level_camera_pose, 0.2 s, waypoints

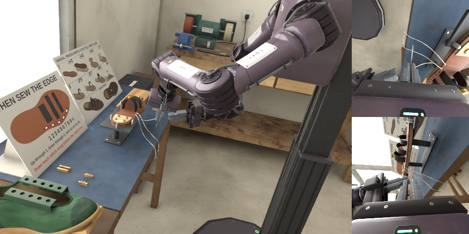R 57 537 1080, -95 15 -27, 10 97 22, 12. L 8 532 1051, -10 93 34, -99 -14 9, 1. Base. Camera 646, 6 44 89, 99 -14 0
R514634520405515473510597522012 L502633513490593534401486509001 B500500500

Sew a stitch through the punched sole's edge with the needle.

R515631522409528470517593534012 L504633499484592536404477515000
